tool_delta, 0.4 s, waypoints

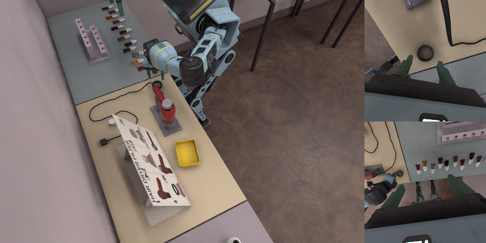R -324 781 1155, 0 100 0, -52 0 85, 110. L -149 1084 975, 0 100 0, -99 0 13, 61. Base. Camera 1165, -1 84 54, 100 1 0

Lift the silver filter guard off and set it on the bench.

R500500500 L557478391500500501500 B500500500
